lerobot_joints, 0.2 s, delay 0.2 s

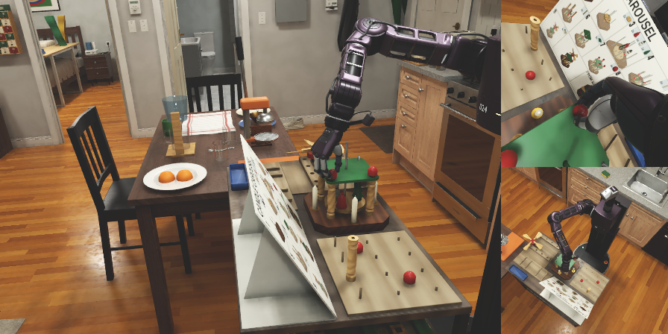R joints 107 22 -124 96 84 -47 52, 520 -25 165, -23 -11 -97, 88 41 -26, 20, tips 12 23 104, 20 54 105, 5 56 105, -8 35 49, -18 34 44. Torso joints 757. Base. Camera 800 914 617, -6 -91 -40, -99 9 -5
{"j1.pos": 106.8, "j2.pos": 22.1, "j3.pos": -123.7, "j4.pos": 95.9, "j5.pos": 84.4, "j6.pos": -47.0, "j7.pos": 52.3, "grip.pos": 24, "thumb_x.pos": 11.6, "thumb_y.pos": 22.5, "thumb_z.pos": 104.1, "index_x.pos": 20.4, "index_y.pos": 53.9, "index_z.pos": 105.3, "middle_x.pos": 4.9, "middle_y.pos": 55.6, "middle_z.pos": 105.4, "ring_x.pos": -8.2, "ring_y.pos": 34.8, "ring_z.pos": 48.6, "little_x.pos": -18.2, "little_y.pos": 34.4, "little_z.pos": 43.8, "t1.pos": 757.4, "forward.pos": 0.0, "left.pos": 0.0, "turn_left.pos": 0.0}

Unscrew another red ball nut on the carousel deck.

{"j1.pos": 95.3, "j2.pos": 25.2, "j3.pos": -107.9, "j4.pos": 84.1, "j5.pos": 106.1, "j6.pos": -55.1, "j7.pos": -26.9, "grip.pos": 6, "thumb_x.pos": 12.5, "thumb_y.pos": 30.6, "thumb_z.pos": 102.2, "index_x.pos": 19.2, "index_y.pos": 49.7, "index_z.pos": 104.1, "middle_x.pos": 5.1, "middle_y.pos": 51.5, "middle_z.pos": 104.2, "ring_x.pos": -8.2, "ring_y.pos": 35.1, "ring_z.pos": 48.3, "little_x.pos": -17.7, "little_y.pos": 33.8, "little_z.pos": 44.2, "t1.pos": 757.8, "forward.pos": 0.1, "left.pos": -0.1, "turn_left.pos": 0.0}
